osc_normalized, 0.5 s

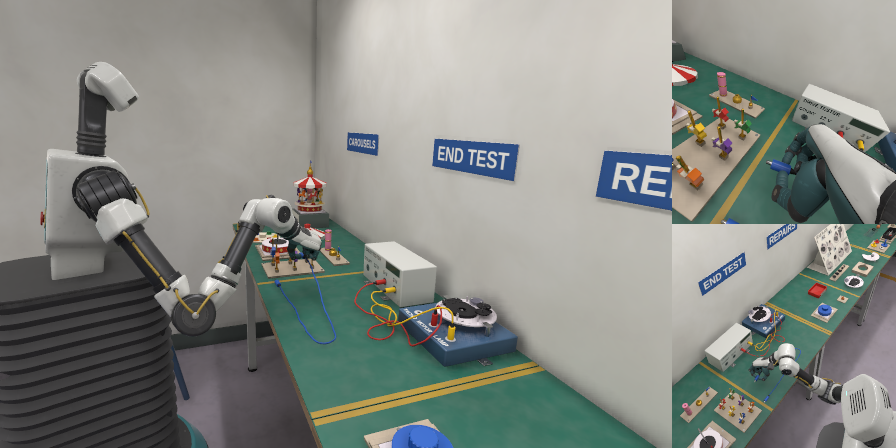R 533 -253 888, 12 36 -92, 98 -19 5, 2, tips 18 33 106, 19 58 108, 7 44 66, -10 42 59, -22 40 53. Base. Camera -52 -1199 1281, 58 78 -25, 81 -59 3

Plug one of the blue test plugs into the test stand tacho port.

[0.086, -0.370, 0.197, -0.447, -0.220, 0.311, 1.00, 0.000, 0.009, -0.004, 0.002, -0.012, -0.006, 0.000, 0.006, -0.006, 0.000, 0.000, 0.000, -0.002, 0.006, -0.006, 0.000, 0.000, 0.000]
